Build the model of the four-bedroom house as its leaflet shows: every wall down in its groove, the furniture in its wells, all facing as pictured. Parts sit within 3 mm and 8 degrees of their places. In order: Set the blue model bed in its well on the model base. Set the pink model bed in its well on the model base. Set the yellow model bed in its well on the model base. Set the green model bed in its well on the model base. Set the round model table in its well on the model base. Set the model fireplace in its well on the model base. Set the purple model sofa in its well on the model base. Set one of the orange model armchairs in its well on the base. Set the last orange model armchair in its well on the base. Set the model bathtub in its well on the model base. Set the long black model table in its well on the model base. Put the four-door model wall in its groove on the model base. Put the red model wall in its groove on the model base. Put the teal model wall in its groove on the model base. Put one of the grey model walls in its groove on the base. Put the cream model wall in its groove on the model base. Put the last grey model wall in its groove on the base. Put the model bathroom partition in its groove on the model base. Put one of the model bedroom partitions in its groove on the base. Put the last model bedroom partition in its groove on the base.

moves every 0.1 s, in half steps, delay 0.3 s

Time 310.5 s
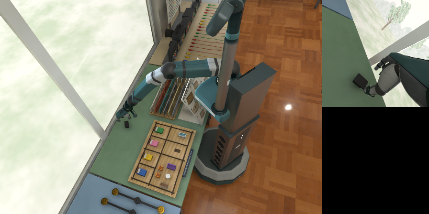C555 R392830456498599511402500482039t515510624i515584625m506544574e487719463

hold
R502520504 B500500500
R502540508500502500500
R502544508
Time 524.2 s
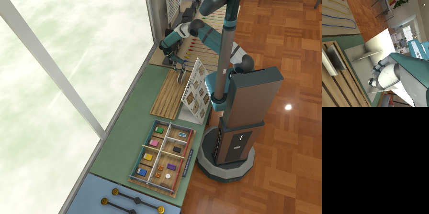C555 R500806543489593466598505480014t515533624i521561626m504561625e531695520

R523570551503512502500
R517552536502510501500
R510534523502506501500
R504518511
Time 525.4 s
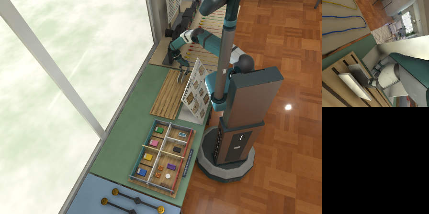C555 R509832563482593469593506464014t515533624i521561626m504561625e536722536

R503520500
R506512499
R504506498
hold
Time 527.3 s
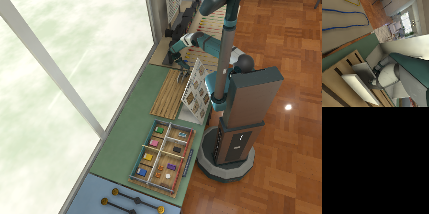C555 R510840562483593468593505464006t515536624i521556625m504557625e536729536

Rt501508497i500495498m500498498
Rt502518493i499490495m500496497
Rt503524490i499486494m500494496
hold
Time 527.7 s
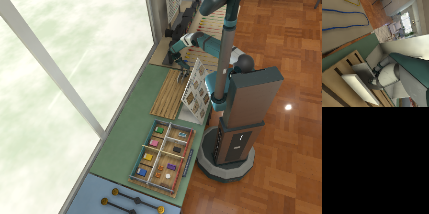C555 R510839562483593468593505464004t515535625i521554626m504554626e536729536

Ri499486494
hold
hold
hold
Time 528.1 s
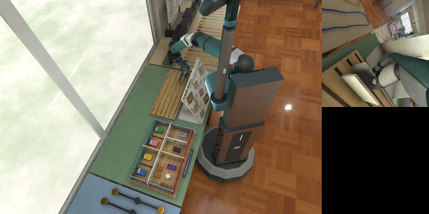C555 R510840562483593468593505464001t515538624i522553625m504554625e536729536

Ri499488495
hold
hold
Rt503521492
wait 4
R500474500
R500446500
R501428498
R501420498
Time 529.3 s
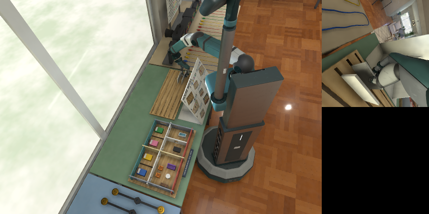C555 R510839562483593468593505464001t516538624i522554625m504554625e536729536

R499416502498496503500
R496422502497490510500
R493442502496476522500
R489466504495464532500
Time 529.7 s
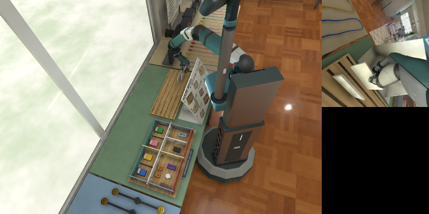C555 R510823562482593468593505464000t516538624i522554625m504554625e536716535

R485486506496456538500
R484498508498450539500
R482504506499448537500
R482504506502448537500
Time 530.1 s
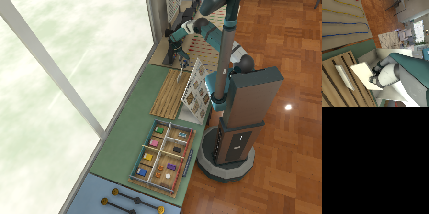C555 R508813563473588461596522483000t516538624i522554625m504554625e539703533

R481502505503446535500
R481500505505444532500
R481502505507444531500
R478502506508442529500
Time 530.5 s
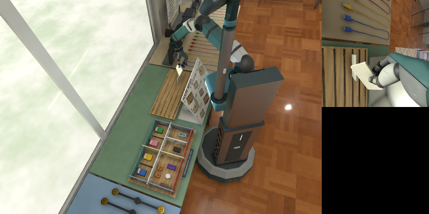C555 R503813564467580449586548520000t516538624i522554625m504554625e541697532

R479500504510442526500
R479500504511442524500
R478500503513442523500
R478500503515442520500
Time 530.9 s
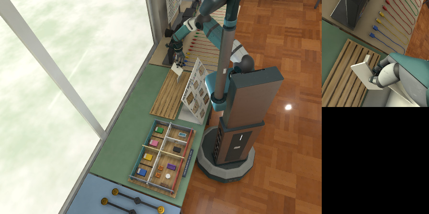C555 R499813564474576440557562553000t516538624i522554625m504554625e541694530

R482500501513448515500
R484498500511456511500
R489498501510468510500
R493500499508480506500
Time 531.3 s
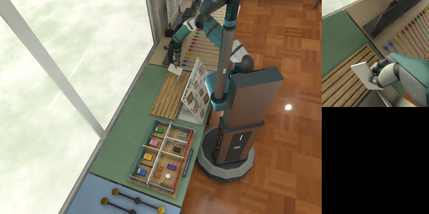C555 R495814565489579439519562576000t516539624i522554625m504554625e541691528

R496500499503490502500
hold
hold
hold
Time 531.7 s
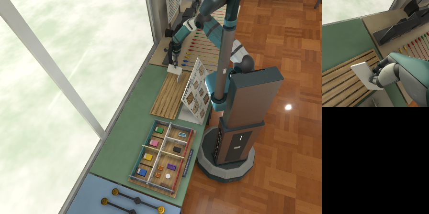C555 R493814565497582443499557582000t516539624i522554625m504554625e541690527

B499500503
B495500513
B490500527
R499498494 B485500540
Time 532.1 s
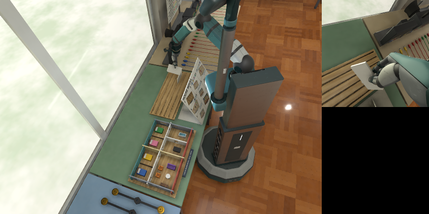C555 R493814565497582443498557582000t516539624i522554625m504554625e541690527

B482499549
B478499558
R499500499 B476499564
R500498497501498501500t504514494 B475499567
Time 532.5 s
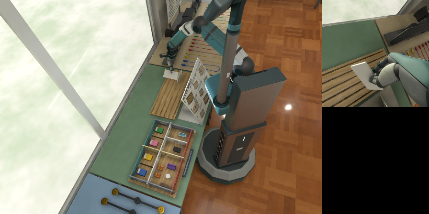C555 R483814549503582443490557581000t516539624i522554625m504554625e536690519

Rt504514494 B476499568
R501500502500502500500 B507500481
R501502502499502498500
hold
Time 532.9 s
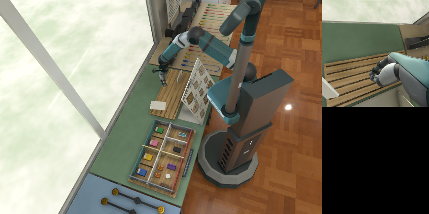C555 R469813513515582445472557577000t515545622i522552625m504550623e527690496

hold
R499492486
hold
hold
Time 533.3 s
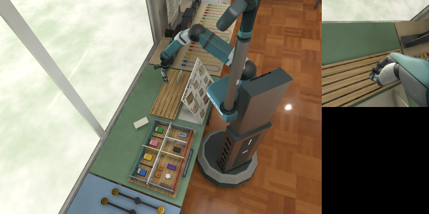C555 R473815529511581442479559578000t516545622i522552625m504550623e529691500

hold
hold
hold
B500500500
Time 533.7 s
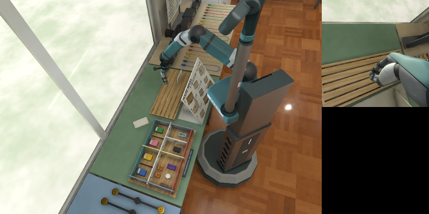C555 R473813523511582444478557579000t516545622i522552625m504550623e528690500

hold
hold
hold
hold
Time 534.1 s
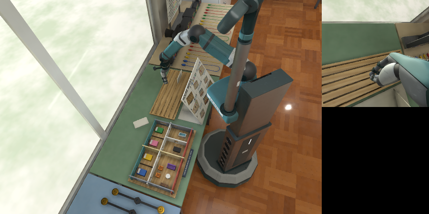C555 R473813524512582444478557579000t516545622i522552625m504550623e528690500

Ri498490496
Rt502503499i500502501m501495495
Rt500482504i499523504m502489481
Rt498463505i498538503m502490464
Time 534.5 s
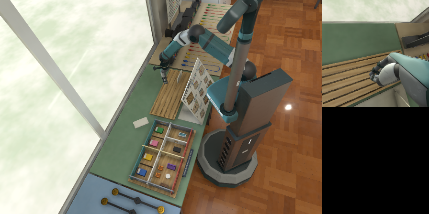C555 R472813524512582444478557579000t516545622i522552625m504550623e528690500

Rt496448501i495546498m501497461
Rt499461499m501504471
Rt501476497i495518495
Rt501488497m500502495
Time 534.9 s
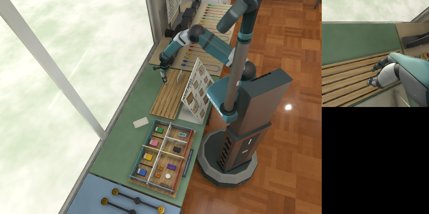C555 R472814524512582444478557579022t515523627i521581629m506538595e528690500

Rt501494498i498503499
hold
R496502495501498502500t500508501i499495501
R483510478505494506500i500496501
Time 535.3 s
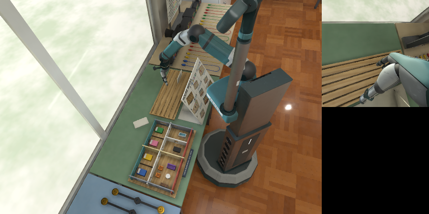C555 R472814524512582444478557579070t515490624i516605624m506543574e528690500

R466518458507490512500i500492501
R447528437510484520500t500505501i500493502
R434534420512480526500t500501500i500497500
R426538410513478530500i500499500
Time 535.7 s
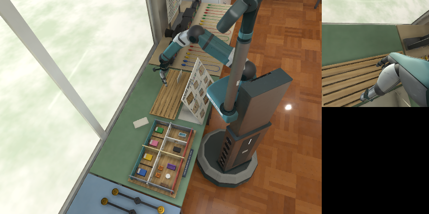C555 R470815522511583446474555579062t515495624i515601625m506544574e527690499

R424540407512478531500
R422540408512478531500
R421542407510480533500
R424542407508482534500
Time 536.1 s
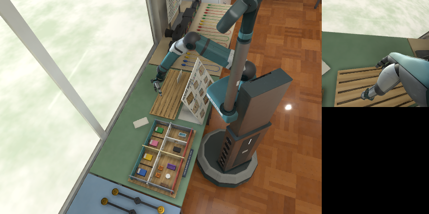C555 R455823505502589454453541578057t515498624i515596625m506544574e521693490

R425542409507482532500
R425540409506482534500
R429538413504484532500
R440534425503486528500
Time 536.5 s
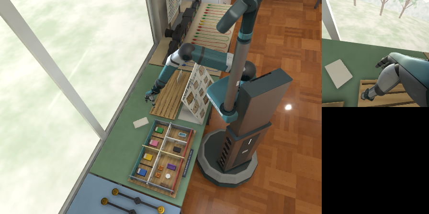C555 R438832486488591460434523572058t515497624i515596625m506544574e514703480

R452528441503490523500
R464520457502494519500
R477512473500496513500
R489506486
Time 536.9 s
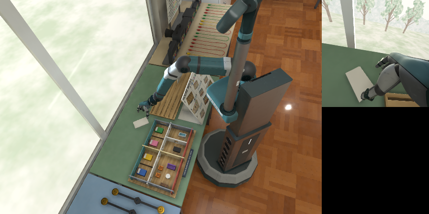C555 R423839470475588461423506564058t515497624i515596625m506544574e508717470

hold
hold
hold
hold
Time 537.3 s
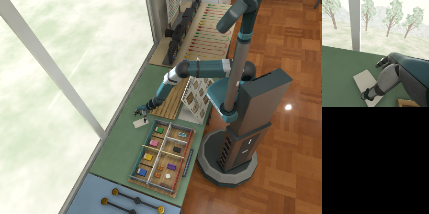C555 R419842465469587460421500562058t515497624i515596625m506544574e507723467

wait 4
R499514496
R500526493
R500532493498500501500
R498530494
R500526497
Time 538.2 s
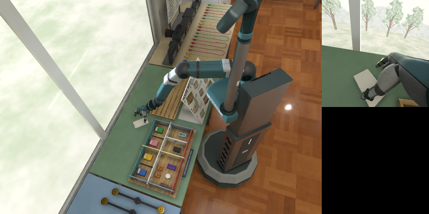C555 R419844464469586460421500562058t515497624i515596625m506544574e507725467

R502520499
R500518500
R500514500
hold
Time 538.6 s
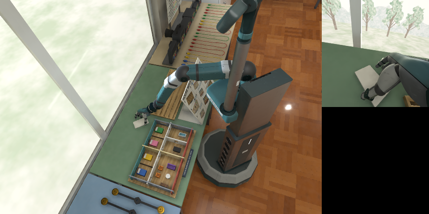C555 R419849463469586460421500562058t515497624i515596625m506544574e507731466

R500502500
R500500500
hold
R500500500502498499500t500505500i500495500
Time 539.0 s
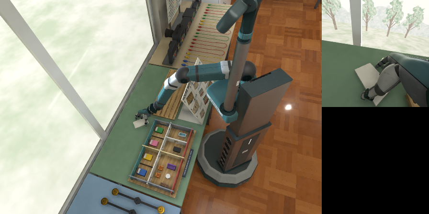C555 R419852463469586460421500562058t515497624i515596625m506544574e507734466

R497498500512488493500
R496496498522476486500t500505500
R495498496525472483500t500504500i500497500
R496498495525470486500t500505500i500496500m500500497
R498498497524470489500i500496500
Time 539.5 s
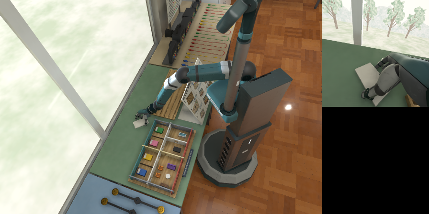C555 R418852463472588462419500559053t516501624i515592626m506544574e507734466

R498498497523470490500t499504500i500496500m500500497
R496498495524470492500t499502500i500498500m500500497
R498498494522470493500t500501500i500499500m500500498
R499498496522470496500i500501500m501500500
